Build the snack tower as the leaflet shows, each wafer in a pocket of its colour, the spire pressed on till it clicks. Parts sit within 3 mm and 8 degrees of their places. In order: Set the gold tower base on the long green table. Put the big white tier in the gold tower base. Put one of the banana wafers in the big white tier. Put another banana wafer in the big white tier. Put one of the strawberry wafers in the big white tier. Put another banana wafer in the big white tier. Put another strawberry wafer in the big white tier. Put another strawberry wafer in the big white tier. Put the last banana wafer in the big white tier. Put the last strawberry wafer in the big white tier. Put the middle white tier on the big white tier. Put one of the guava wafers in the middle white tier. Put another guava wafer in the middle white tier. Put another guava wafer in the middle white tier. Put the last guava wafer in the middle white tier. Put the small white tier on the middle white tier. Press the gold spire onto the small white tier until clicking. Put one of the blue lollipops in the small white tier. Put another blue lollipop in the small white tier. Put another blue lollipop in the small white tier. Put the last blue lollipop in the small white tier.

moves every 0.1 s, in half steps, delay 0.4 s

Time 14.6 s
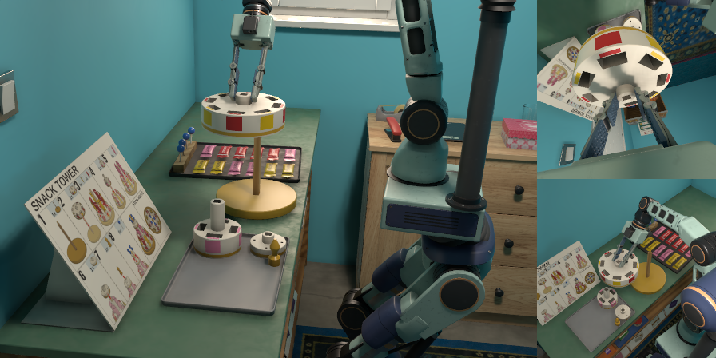C522 R485582612489579440598500482036e570511616

R518518633500504500500
R519538623e454530553
R515554589500502500500
R507560549500502500500
R502540520
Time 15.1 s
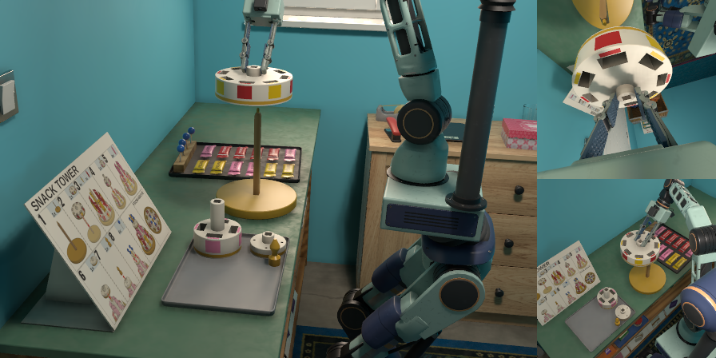C522 R490578648487579440598500479036e561516628

hold
hold
hold
hold
R500502500
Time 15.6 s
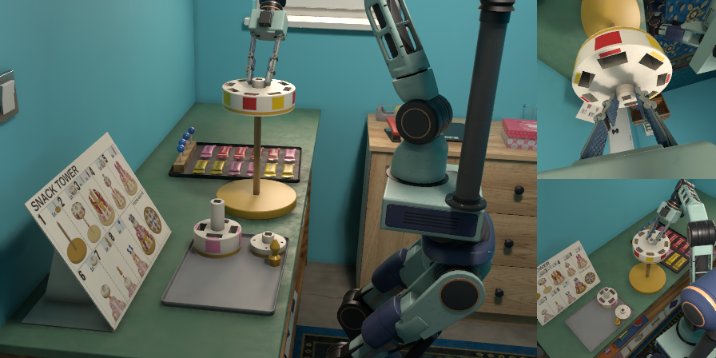C522 R492590661486579440597500478036e555520635

R499506502
R499508502
R499510502
R500510500
R501508498
R501508498
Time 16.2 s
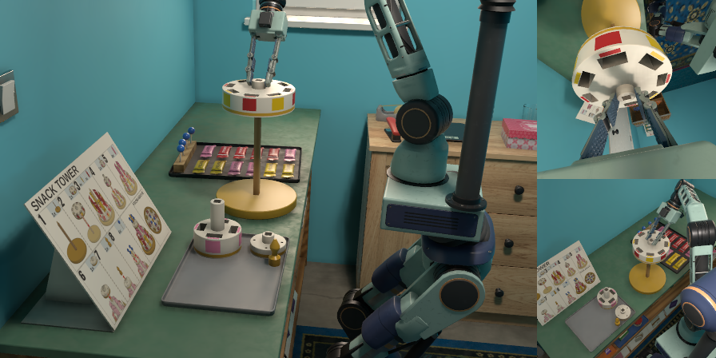C522 R492591661486579440597500478036e555520635

R500508500
R499508502
R502508501
R502510501
R502510501
